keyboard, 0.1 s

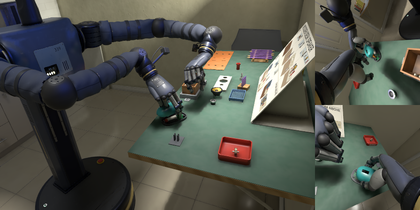R 19 431 754, 26 96 14, 48 0 -87, 50, tips 14 14 124, 24 77 125, 7 79 126, -10 43 56, -22 42 51. L 116 397 820, 8 91 -40, 87 14 48, 18, tips 15 -24 124, 15 -70 125, 6 -44 74, -10 -40 66, -22 -39 59. Camera 491, -5 49 87, 100 9 0

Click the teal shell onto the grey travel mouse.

R> d5 f9 w2 x15 thumb 1 0 0 L> x1
